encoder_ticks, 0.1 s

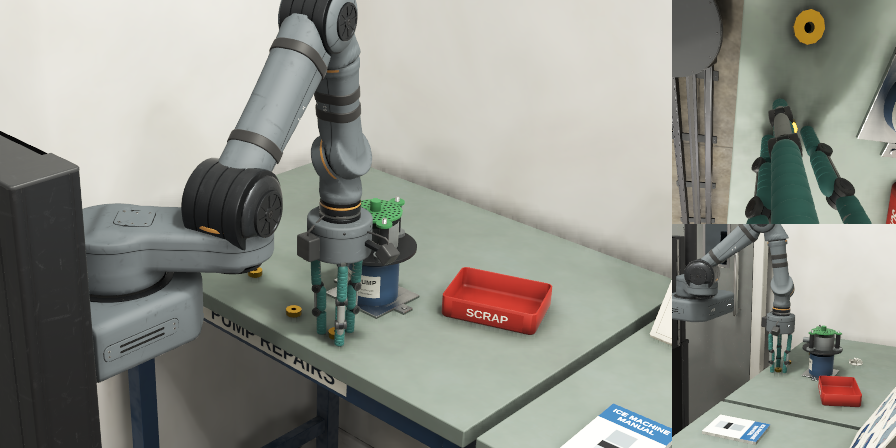R joints 47 -61 40 131 -2 12 -132, 441 -43 16, 0 0 -100, 60 80 0, 36. Torso joints 819. Base. Camera -686 -1116 912, 66 63 -42, 70 -72 2
2581,1350,2498,3535,2023,2179,544,36,819,0,0,2048

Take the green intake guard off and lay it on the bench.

2570,1364,2422,3543,2000,2257,529,36,819,0,0,2048
